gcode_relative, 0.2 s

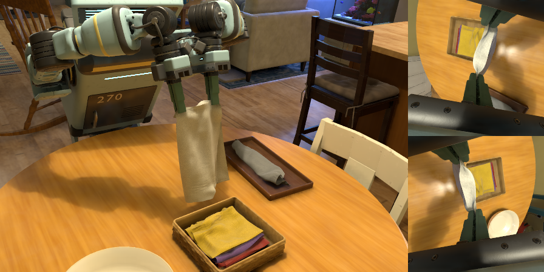R 651 -46 317, 36 9 -93, 93 6 36, 2. L 644 55 316, 36 -5 -93, -93 -5 -36, 3. Base. Camera 1450 -469 717, -75 47 -47, 51 86 5

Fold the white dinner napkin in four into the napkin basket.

T1 G91 G1 X0.0 Y0.0 Z0.0 A0.0 B0.0 C0.0 S3.2
T2 G91 G1 X0.0 Y0.0 Z0.0 A0.0 B0.0 C0.0 S3.3
